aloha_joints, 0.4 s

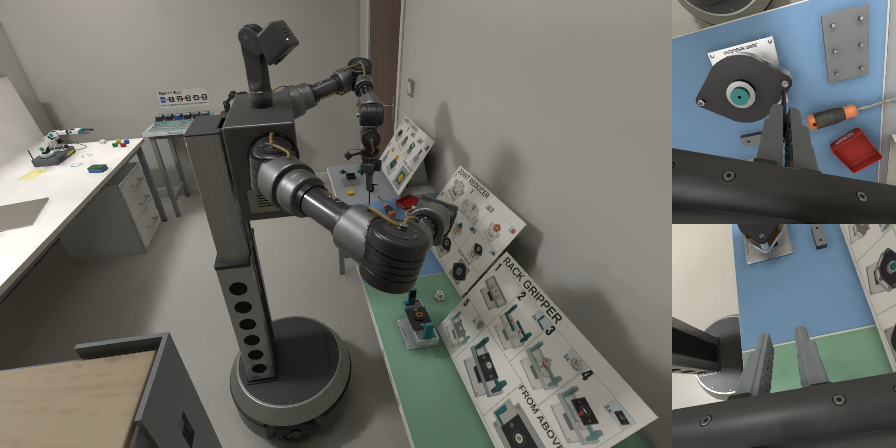R joints 84 63 -99 120 -41 16 58, 431 -217 202, 0 71 -71, 100 0 0, 22. L joints 105 27 -118 128 -65 -2 161, 409 193 181, 0 0 -100, 44 90 0, 4. Torso joints 802. Base. Camera 120 -1013 818, 10 83 -55, 99 -15 -4
[1.833, 0.463, -2.055, 2.236, -1.143, -0.030, 2.818, 0.04, 1.462, 1.105, -1.732, 2.091, -0.714, 0.275, 1.010, 0.20, 0.802, 0.000, 0.000, 0.000]

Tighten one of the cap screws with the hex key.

[1.799, 0.464, -2.066, 2.222, -1.137, -0.065, 2.811, 0.00, 1.462, 1.104, -1.732, 2.090, -0.714, 0.275, 1.010, 0.20, 0.803, 0.000, 0.000, 0.000]
